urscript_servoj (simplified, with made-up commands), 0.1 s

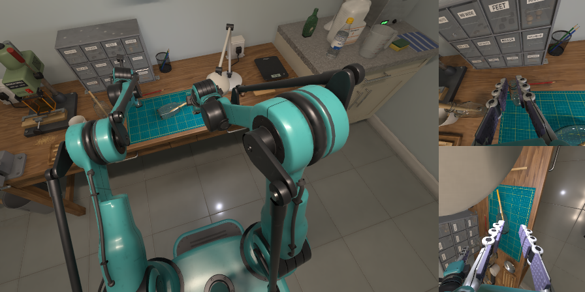R joints -8 20 133 0 55 102, 638 -99 217, 57 7 -82, -82 10 -56, 35. L joints -3 60 115 -18 41 -158, 931 181 197, 76 16 -62, 19 -98 -2, 20. Torso joints 133. Camera 41 -21 865, 49 -16 -86, -30 -95 0
right: servoj([-0.1309, 0.3565, 2.3209, -0.0016, 0.9566, 1.7820])
right: rq_move(178)
left: servoj([-0.0541, 1.0472, 2.0024, -0.3124, 0.7116, -2.7619])
left: rq_move(212)
set_torso([0.133])

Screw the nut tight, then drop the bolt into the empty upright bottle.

left: servoj([-0.0542, 1.0358, 2.0037, -0.3126, 0.7115, -2.7617])
